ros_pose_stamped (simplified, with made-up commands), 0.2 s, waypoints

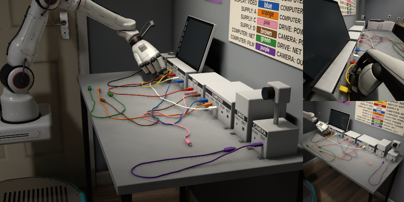R 721 50 829, 55 1 -84, -2 -100 -2, 0, tips 22 56 153, 26 80 157, 9 64 89, -14 62 79, -32 59 72. Base. Camera 189 -1816 1327, 23 92 -31, 97 -24 -1
pose: {position: {x: 0.7212, y: 0.0503, z: 0.8291}, orientation: {x: -0.958, y: 0.010, z: -0.286, w: 0.006}}
gripper: {position: 0.0000}
thumb: {thumb_x: 0.0215, thumb_y: 0.0558, thumb_z: 0.1530}
index: {index_x: 0.0258, index_y: 0.0799, index_z: 0.1566}
middle: {middle_x: 0.0092, middle_y: 0.0639, middle_z: 0.0888}
ring: {ring_x: -0.0143, ring_y: 0.0617, ring_z: 0.0792}
little: {little_x: -0.0315, little_y: 0.0594, little_z: 0.0717}
base: {forward: 0.0000, left: 0.0000, turn_left: 0.000}

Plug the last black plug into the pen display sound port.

pose: {position: {x: 0.7264, y: 0.0519, z: 0.8295}, orientation: {x: -0.960, y: 0.008, z: -0.279, w: 0.003}}
gripper: {position: 0.0008}
thumb: {thumb_x: 0.0279, thumb_y: 0.0746, thumb_z: 0.1433}
index: {index_x: 0.0302, index_y: 0.0600, index_z: 0.1440}
middle: {middle_x: 0.0092, middle_y: 0.0648, middle_z: 0.0871}
ring: {ring_x: -0.0145, ring_y: 0.0619, ring_z: 0.0790}
little: {little_x: -0.0314, little_y: 0.0603, little_z: 0.0709}
base: {forward: 0.0003, left: -0.0004, turn_left: 0.001}
